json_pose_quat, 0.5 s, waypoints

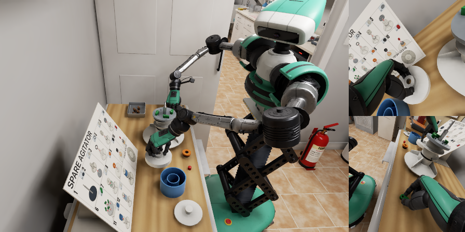R 416 -181 26, -20 7 -98, 32 95 0, 0, tips 15 36 125, 16 58 126, 6 43 74, -10 40 66, -21 39 60. L 540 215 87, 1 1 -100, -100 0 -1, 30, tips 15 -22 125, 24 -68 125, 6 -67 125, -10 -43 56, -22 -42 51. Base. Camera 570 923 751, -10 -83 -56, -99 8 6
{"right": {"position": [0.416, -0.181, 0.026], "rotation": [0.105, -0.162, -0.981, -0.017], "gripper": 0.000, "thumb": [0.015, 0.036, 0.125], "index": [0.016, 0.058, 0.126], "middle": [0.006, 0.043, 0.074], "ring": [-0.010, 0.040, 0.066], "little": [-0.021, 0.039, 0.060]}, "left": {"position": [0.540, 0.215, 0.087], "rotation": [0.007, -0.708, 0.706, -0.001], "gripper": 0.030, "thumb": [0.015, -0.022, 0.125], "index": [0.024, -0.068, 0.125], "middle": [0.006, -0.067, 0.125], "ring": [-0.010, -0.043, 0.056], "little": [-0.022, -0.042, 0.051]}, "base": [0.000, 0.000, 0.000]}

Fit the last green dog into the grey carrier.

{"right": {"position": [0.416, -0.180, 0.054], "thumb": [0.016, 0.045, 0.123], "index": [0.018, 0.049, 0.124], "middle": [0.007, 0.043, 0.069], "ring": [-0.010, 0.040, 0.061], "little": [-0.020, 0.039, 0.056]}, "left": {"position": [0.540, 0.216, 0.087], "gripper": 0.016, "thumb": [0.015, -0.039, 0.121], "index": [0.022, -0.056, 0.122], "middle": [0.006, -0.062, 0.123], "ring": [-0.011, -0.043, 0.055], "little": [-0.021, -0.041, 0.051]}}
